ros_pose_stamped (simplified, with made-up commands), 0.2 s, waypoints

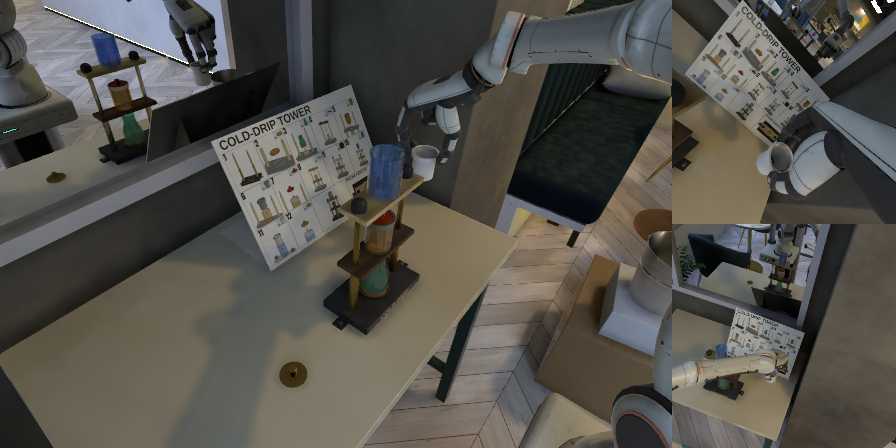R 600 -371 219, 1 -13 -99, 100 2 0, 54, tips 22 29 177, 34 104 178, 9 104 178, -14 59 81, -31 59 73. Base. Camera 221 393 689, 49 -60 -64, -76 -65 2
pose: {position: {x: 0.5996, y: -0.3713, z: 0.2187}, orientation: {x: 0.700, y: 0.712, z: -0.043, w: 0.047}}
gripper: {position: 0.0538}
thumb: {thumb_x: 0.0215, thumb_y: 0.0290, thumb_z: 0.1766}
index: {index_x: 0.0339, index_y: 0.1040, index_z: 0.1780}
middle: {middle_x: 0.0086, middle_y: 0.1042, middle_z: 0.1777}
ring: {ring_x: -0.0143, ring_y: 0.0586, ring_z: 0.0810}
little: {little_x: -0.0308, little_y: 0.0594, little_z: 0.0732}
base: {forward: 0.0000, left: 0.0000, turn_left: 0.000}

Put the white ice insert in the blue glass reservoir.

pose: {position: {x: 0.5917, y: -0.3408, z: 0.2613}, orientation: {x: 0.706, y: 0.705, z: -0.045, w: 0.042}}
gripper: {position: 0.0393}
thumb: {thumb_x: 0.0217, thumb_y: 0.0384, thumb_z: 0.1754}
index: {index_x: 0.0327, index_y: 0.0995, index_z: 0.1777}
middle: {middle_x: 0.0086, middle_y: 0.1002, middle_z: 0.1764}
ring: {ring_x: -0.0143, ring_y: 0.0604, ring_z: 0.0795}
little: {little_x: -0.0303, little_y: 0.0595, little_z: 0.0724}
base: {forward: 0.0000, left: -0.0004, turn_left: 0.000}
